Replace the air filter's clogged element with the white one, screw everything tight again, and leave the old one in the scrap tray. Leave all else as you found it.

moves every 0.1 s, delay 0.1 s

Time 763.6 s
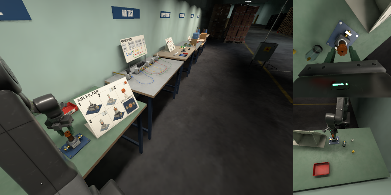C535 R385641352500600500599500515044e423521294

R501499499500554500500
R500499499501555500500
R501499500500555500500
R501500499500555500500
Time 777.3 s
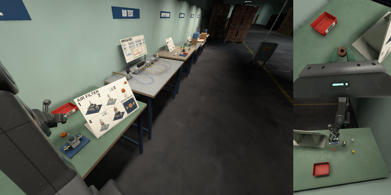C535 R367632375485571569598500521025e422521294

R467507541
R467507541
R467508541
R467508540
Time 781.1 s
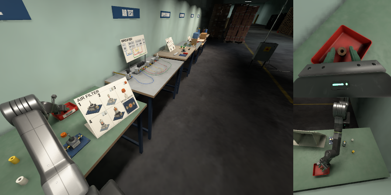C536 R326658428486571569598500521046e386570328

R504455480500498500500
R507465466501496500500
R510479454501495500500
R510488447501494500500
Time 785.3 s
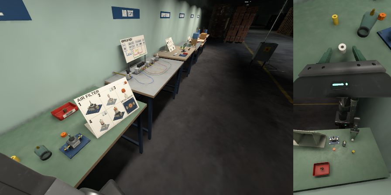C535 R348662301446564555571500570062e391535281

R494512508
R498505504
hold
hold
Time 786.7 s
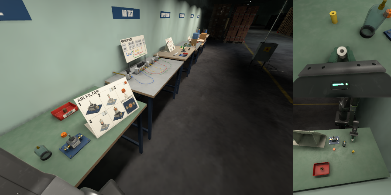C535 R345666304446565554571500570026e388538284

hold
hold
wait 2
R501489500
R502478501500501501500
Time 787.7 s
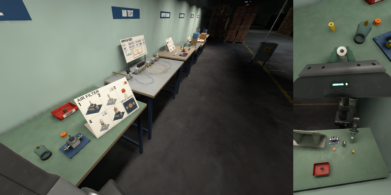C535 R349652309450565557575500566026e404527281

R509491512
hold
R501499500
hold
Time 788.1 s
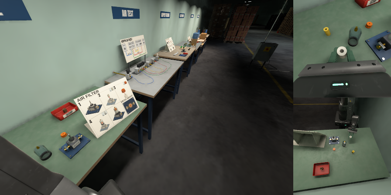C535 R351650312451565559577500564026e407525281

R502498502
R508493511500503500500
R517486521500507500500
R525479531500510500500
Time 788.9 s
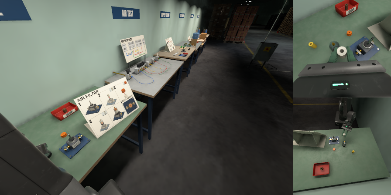C535 R366637332465565568589500546026e423518282

R533480543500514500500
R533488542501514500500
R531496539501513499500
R521506527500509499500
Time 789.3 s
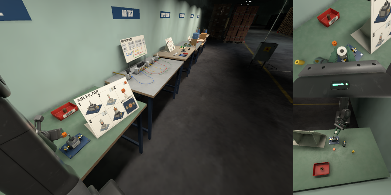C535 R379630350478565573596501527026e433516282

R511511514500505500500
R504508505501502500500
hold
hold
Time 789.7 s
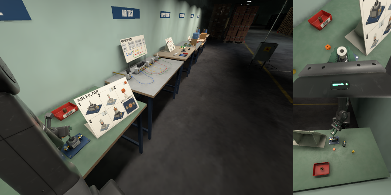C535 R384633356484564575598500521026e431517288

R501500499
hold
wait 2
R500503500
R500507500
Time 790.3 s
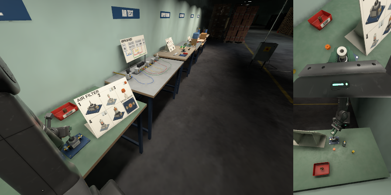C535 R384634356484564575598500521026e431517288

R500510500
R500511499
R500516499
R500522500
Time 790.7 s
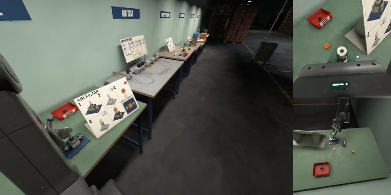C535 R384638356484564575598500521026e428519291

R500523500
R500521500
R501515500
R501509500
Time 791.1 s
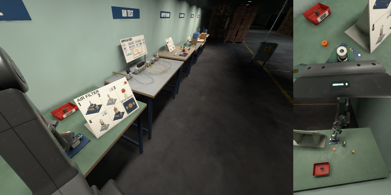C535 R384647356484564575598500521026e421524300

R500504500
R500501500
hold
hold
R500501500500500500524
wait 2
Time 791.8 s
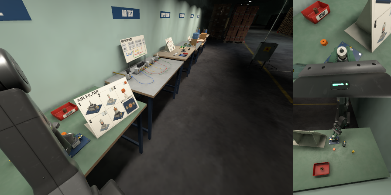C535 R384649356484564575598500521026e420525302

hold
hold
hold
hold
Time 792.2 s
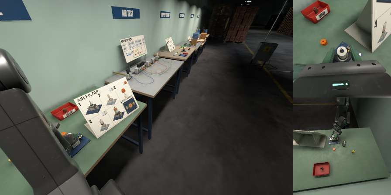C535 R384650356484564575598500521050e419526302

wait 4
R501499498
hold
hold
R500500500
R500498500
R501487497
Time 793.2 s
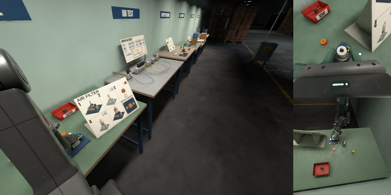C535 R384650356484564575598500521050e419525302

R501475494
R499467492499500500500
R494466492498500499504
R479476495496499497500
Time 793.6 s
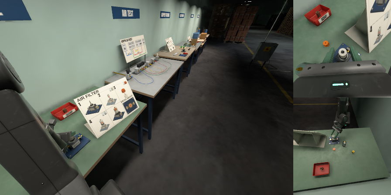C535 R383639354484565574598500521050e428518289

R465490499492498496500
R461503504489497494500
R466510507487496493500
R474514510485496493500
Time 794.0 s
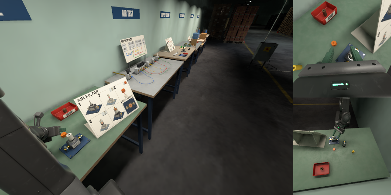C535 R371635354486573566597497524054e424519286

R482517511485496494500
R487519511484495494500
R490520513483495493500
R490523515481494493500
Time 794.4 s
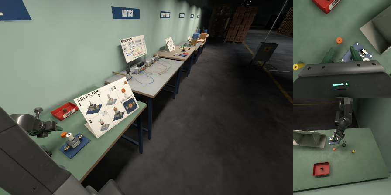C535 R361643359490589544594494533054e411526292

R491527517479492493500
R492527517478491493500
R494525516478492494500
R496519512483494496500
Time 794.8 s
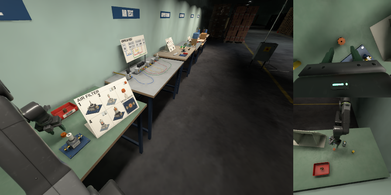C535 R357654366497598518590495544054e404534303

R498511507489496498500
R499504502
hold
R500499500500500500500
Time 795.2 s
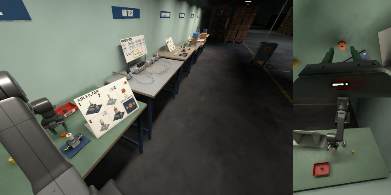C536 R356660370500600500587500550054e399542312

hold
hold
R501500499
hold
hold
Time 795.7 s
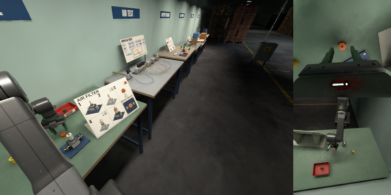C535 R356660370500600500587500550054e399542312

R501510499
R501520499
R501522499
R501516499
R501509499
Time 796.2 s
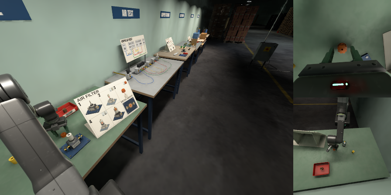C536 R356667370500600500587500550054e396546315

hold
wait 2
R501499499
hold
hold
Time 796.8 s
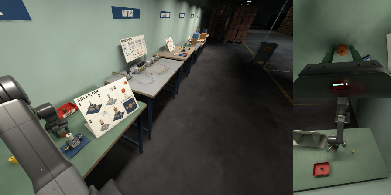C536 R356669370500600500587500550054e396547315

R500499499500500500460
R500499499500500500460
R501499499500500500460
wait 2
R500500500501500500465
hold
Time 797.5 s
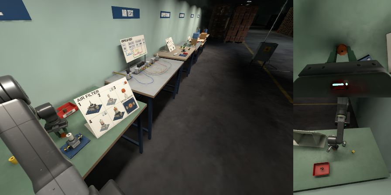C536 R356669370500600500587500550031e396547315

hold
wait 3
R501490499500499501500
R501479499
R504468498500499500500
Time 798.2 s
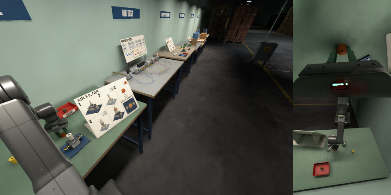C536 R356668369500600500587500550031e396546314

R506463496
R508466495500499500500
R508474494
R505486496
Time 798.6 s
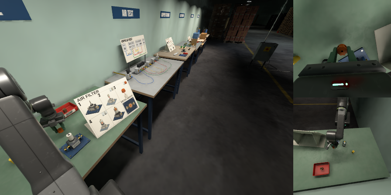C535 R358652368500600500586500552031e404537308

R502495499
hold
hold
R506489496500499500500
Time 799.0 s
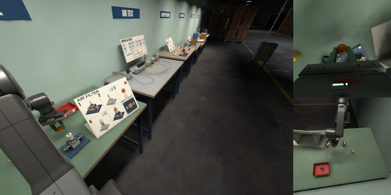C536 R359650368500600500586500552031e404536308

R513479491
R521470487
R526468483
R532471480500499500500
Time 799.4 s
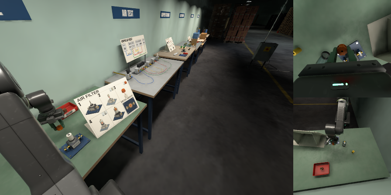C536 R364642365500600500585500552031e410530304

R536478477500497500500
R536489477500497499500
R532499480500497499500
R521507487
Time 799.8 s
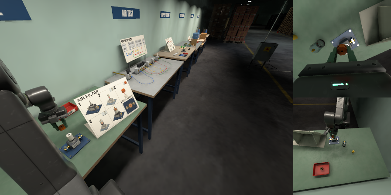C535 R378633356500600501584500555031e423521294

R512509493499499500500
R504507497
R501502499
hold
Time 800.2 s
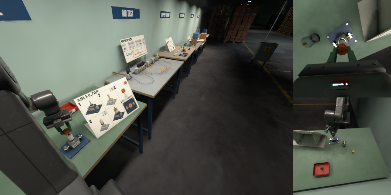C535 R385636352500600500582500557031e426520292

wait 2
R501504499
R501508498
R501509498
R501508499
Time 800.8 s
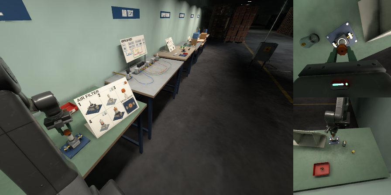C535 R385639352500600500582500557031e425521293

R501506499
R500504500501500500500
R500502499
hold
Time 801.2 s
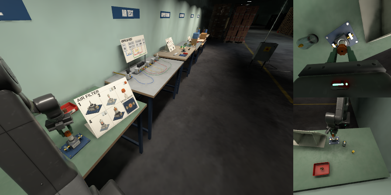C535 R385641352500600500582500557031e424521294

hold
R500502499500522500500
R500502499500543500500
R500502499500551500500
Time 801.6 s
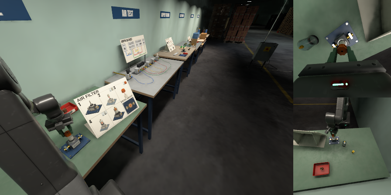C535 R385641352500600500593500537031e424521294

R500502499500553500500
R500502499500553500500
R500502499500552500500
R500502499500553500500
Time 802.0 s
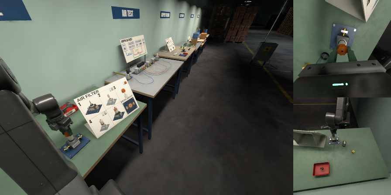C535 R384641352500600500596500471031e423521294

R500502499500553500500
R500502499500553500500
R501501499500553500500
R501501499500552500500
